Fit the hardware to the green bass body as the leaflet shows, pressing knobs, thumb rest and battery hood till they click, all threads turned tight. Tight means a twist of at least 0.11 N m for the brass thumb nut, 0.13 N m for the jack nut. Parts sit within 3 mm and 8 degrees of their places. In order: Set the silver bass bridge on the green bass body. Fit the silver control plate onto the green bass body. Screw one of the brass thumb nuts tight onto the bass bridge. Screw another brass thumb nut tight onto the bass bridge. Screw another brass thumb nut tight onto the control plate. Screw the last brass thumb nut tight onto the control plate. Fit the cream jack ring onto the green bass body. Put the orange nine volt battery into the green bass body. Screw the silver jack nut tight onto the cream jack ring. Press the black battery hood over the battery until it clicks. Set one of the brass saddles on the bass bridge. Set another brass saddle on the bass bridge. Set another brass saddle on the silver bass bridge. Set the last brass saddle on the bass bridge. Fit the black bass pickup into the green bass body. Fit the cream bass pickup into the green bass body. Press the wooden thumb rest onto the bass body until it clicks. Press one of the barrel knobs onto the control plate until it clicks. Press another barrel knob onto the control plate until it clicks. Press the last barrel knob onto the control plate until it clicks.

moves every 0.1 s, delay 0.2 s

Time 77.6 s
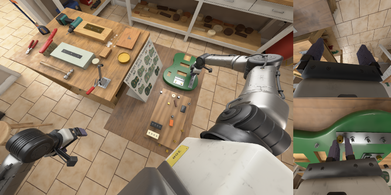C569 R601690381499600501480500402017e623591323 L411627247500600500425500434094e382592172

R492500505
R481500503
R484499502
hold
R501500500
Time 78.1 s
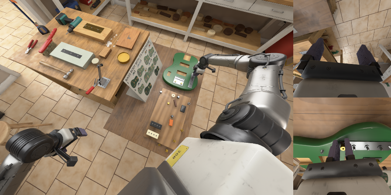C569 R604690381500600500480500402017e624590322 L412627247500600500425500434094e382592172

R501500500500500500483
hold
hold
hold
hold
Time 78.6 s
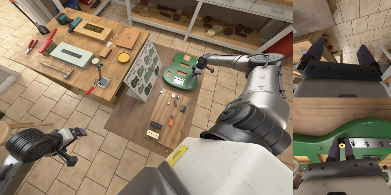C569 R603690381500600500480500402017e624590322 L411627247500600500425500434094e382592172

hold
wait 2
R501500500500522500500
R501500500500544500500
R501500500500553500500
R500500500500551500500
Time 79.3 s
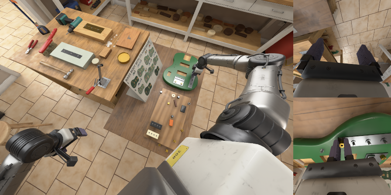C569 R603690381500600500460500408013e624590322 L411627247500600500425500434094e382592172

R500500500500533500500
hold
hold
hold
R499500500500500500510
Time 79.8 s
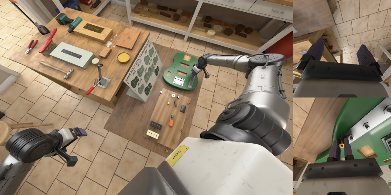C569 R603690381500600500416500446014e624591322 L412627247500600500425500434094e382592172

R499500500500500500508
hold
hold
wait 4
R499491498
R497482493
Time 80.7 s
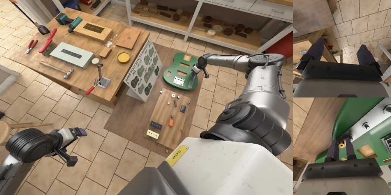C569 R603690381500600500416500446022e624591322 L412627247500600500425500434094e382592172

R488480478500502500500
R478484462500505500500
R472492450500506500500
R470497446499507500500
R469500445499509501500
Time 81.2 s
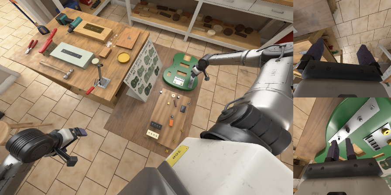C569 R597682370500600501414501450022e627578323 L411627247500600500425500434094e382592172

R469501446500510501500
R470502446500510500500
R469502445499510500500
R469502446499511500500
R470501447500512500500
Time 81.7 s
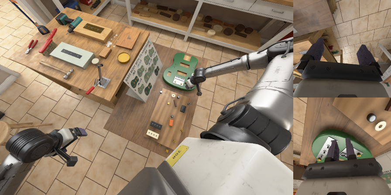C569 R580682340500600501406501465022e627571323 L412627247500600500425500434094e382592172

R470501447500512501500
R470502447500512501500
R470502447500512500500
R470501447499512500500
R470501447499512500500e492550484
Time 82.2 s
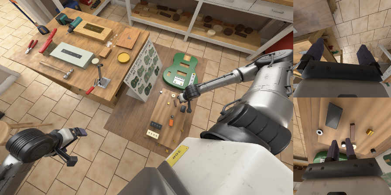C569 R564683311500600501401500485022e628584320 L412627247500600500425500434094e382592172

R470501447500512500500
R469501448500512500500
R470502447500512500500
R470502446500512500500
R470501446500511500500
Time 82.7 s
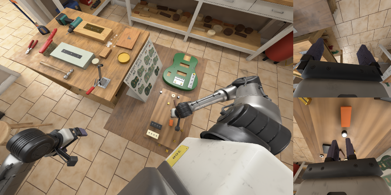C569 R548684283501600501400500508022e623613309 L411627247500600500425500434094e382592172

R470501447500510500500e471550455
R470502447500510500500e468545454
R469502447500509500500e467540451
R470503447499508500500e467533449
R471508449499507501500e469525452
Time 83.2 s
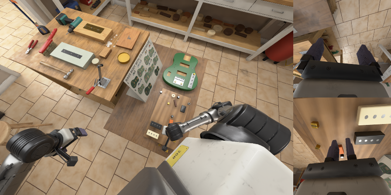C569 R531685254501600501404500528022e609642285 L412627247500600500425500434094e382592172

R475514456500506501500e474517459
R484518471500504500500e483509474
R492518486500502500500
R498512496
hold
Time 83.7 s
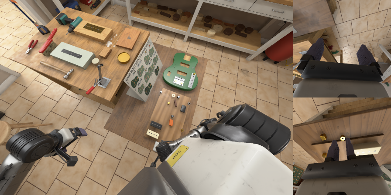C570 R519691232501600500408500538022e594654263 L411627247500600500425500434094e382592172

hold
hold
hold
R500503501
R500508500
R500514500
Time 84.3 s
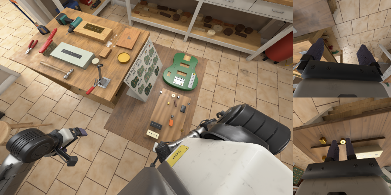C569 R519693231500600500408500538022e594654261 L411627247500600500425500434094e382592172

R500518500
R500515500499501500500
R500510500
R500505500
hold
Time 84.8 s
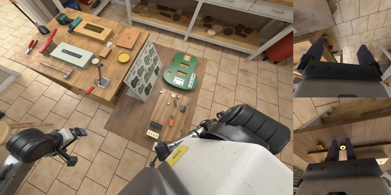C569 R518700231500600500408500539022e594654261 L411627247500600500425500434094e382592172

R500500500
R500500500500500500478
hold
hold
hold
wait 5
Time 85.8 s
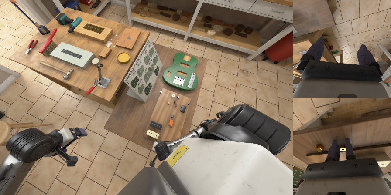C569 R518701231500600500408500539015e594654261 L411627247500600500425500434094e382592172

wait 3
R500490500e499500503
R501479501e500500504
R505467508500498500500
R510460516500496500500
R519467531500492500500
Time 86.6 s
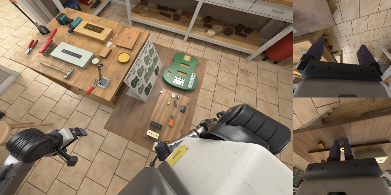C569 R519697231500600500408500539014e594654262 L411627247500600500425500434094e382592172

R527481543501487500500e525482546
R532491550501483500500e529473558
R532495551500481500500e531465558
R530498548500480500500e530458555
R530499547500479500500e527453552
